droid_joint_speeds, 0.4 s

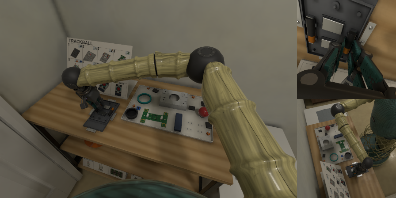R joints 99 -17 81 89 82 84 -73, 536 429 836, 30 0 -95, 0 100 0, 18. Torso joints 524. Base. Camera 128 23 1376, 68 20 -70, 29 -96 0

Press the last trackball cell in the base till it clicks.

[0.03, 0.01, 0.03, 0.00, 0.03, 0.02, -0.01, 0.84, 0.000, 0.000, 0.000, 0.000]
